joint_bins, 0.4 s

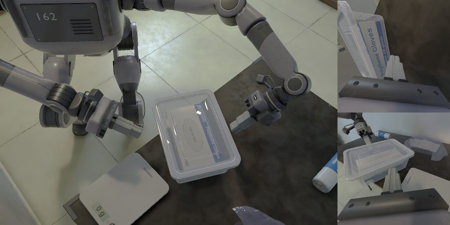R joints 101 -4 -109 71 -67 6 -17, 516 229 111, 30 89 -35, 95 -26 16, 0. L joints -65 117 35 44 164 -89 -39, 469 514 43, 17 -68 -72, 16 74 -66, 0. Torso joints 112. Camera 942 291 829, -56 3 -83, 4 100 1

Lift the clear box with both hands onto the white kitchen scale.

135 88 65 111 216 57 127 0 128 128 128 128 128 128 128 14 128
